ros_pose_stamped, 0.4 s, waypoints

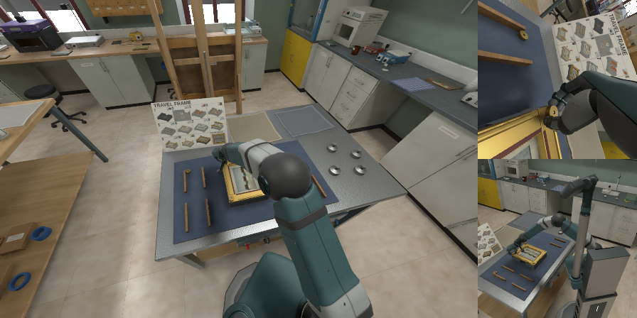R 389 605 93, 30 -3 -95, 11 99 0, 18, tips 15 28 124, 24 61 125, 6 61 125. Base. Head 36 51. Camera 2 218 776, 51 37 -78, 59 -81 0
pose: {position: {x: 0.3888, y: 0.6051, z: 0.0925}, orientation: {x: 0.053, y: 0.986, z: -0.009, w: 0.155}}
gripper: {position: 0.0179}
thumb: {thumb_x: 0.0154, thumb_y: 0.0280, thumb_z: 0.1241}
index: {index_x: 0.0243, index_y: 0.0605, index_z: 0.1253}
middle: {middle_x: 0.0065, middle_y: 0.0614, middle_z: 0.1249}
base: {forward: 0.0000, left: 0.0000, turn_left: 0.000}
head: {pan: 0.627, tilt: 0.891}

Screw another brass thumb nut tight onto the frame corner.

pose: {position: {x: 0.3892, y: 0.6043, z: 0.0921}, orientation: {x: 0.118, y: 0.988, z: -0.013, w: 0.102}}
gripper: {position: 0.0016}
thumb: {thumb_x: 0.0182, thumb_y: 0.0558, thumb_z: 0.1145}
index: {index_x: 0.0213, index_y: 0.0470, index_z: 0.1208}
middle: {middle_x: 0.0053, middle_y: 0.0497, middle_z: 0.1195}
base: {forward: 0.0001, left: 0.0000, turn_left: 0.000}
head: {pan: 0.629, tilt: 0.891}
